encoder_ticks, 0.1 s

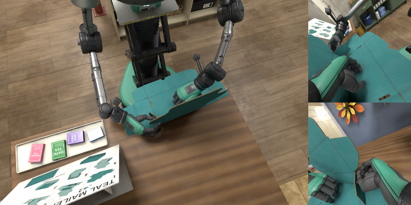R joints 11 14 -1 81 87 -57 -7, 510 -114 857, -5 93 -36, 100 7 4, 1, tips 17 50 115, 21 61 121, 4 71 123, -12 74 121, -28 76 109. L joints 33 29 -46 94 66 -69 -46, 431 37 818, 0 2 -100, -10 99 2, 29, tips 15 -24 125, 21 -67 125, 4 -68 125, -12 -70 122, -28 -72 109. Torso joints 305. Base. Camera 700 -198 1598, -35 12 -93, 31 95 1
2168,2208,2042,2971,3039,1398,1966,1,17,50,115,21,61,121,4,71,123,-12,74,121,-28,76,109,2426,2378,1526,3118,2797,1262,1521,29,15,-24,125,21,-67,125,4,-68,125,-12,-70,122,-28,-72,109,305,0,0,2048

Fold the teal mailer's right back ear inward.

2137,2186,2041,3004,3021,1442,1957,2,17,46,118,21,62,123,5,71,123,-12,74,121,-28,76,109,2424,2374,1518,3108,2788,1265,1521,38,15,-24,125,21,-81,127,4,-73,127,-12,-70,122,-28,-72,109,304,0,0,2048
